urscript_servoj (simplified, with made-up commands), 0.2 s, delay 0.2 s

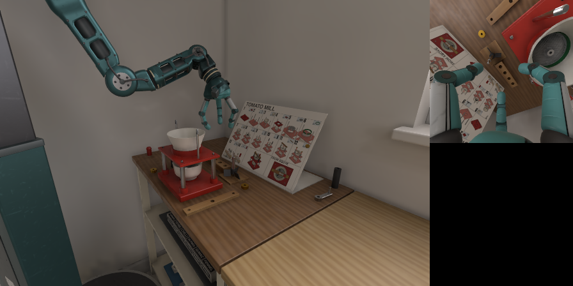R joints 38 19 94 -34 -86 -127, 397 -329 228, 4 -5 -100, 11 99 -5, 73, tips 0 -46 152, 38 22 152, -38 22 152. Torso joints 842. Base. Camera -310 -681 420, 84 44 -32, 46 -89 -1
servoj([0.6639, 0.3308, 1.6412, -0.5941, -1.4977, -2.2090])
rq_move(129)
set_thumb([0.000, -0.046, 0.152])
set_index([0.038, 0.022, 0.152])
set_middle([-0.038, 0.022, 0.152])
set_torso([0.842])
set_base([0.000, 0.000, 0.0000])

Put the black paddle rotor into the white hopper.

servoj([0.6712, 0.3764, 1.5522, -0.5983, -1.4621, -2.1684])
rq_move(152)
set_thumb([0.000, -0.038, 0.152])
set_index([0.032, 0.019, 0.152])
set_middle([-0.032, 0.019, 0.152])
set_base([0.000, 0.000, 0.0003])
